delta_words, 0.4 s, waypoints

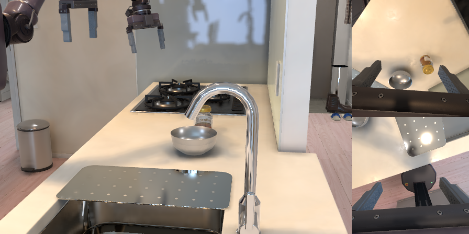R -261 108 1246, 0 100 0, -40 0 -92, 110. L -103 192 1668, 16 97 -16, 84 -5 54, 110. Camera 495, 0 26 96, 100 1 0

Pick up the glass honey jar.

R right 0 tipaway 0 L right 33 down 52 near 5 tipnear 1 cw 25 tipright 13
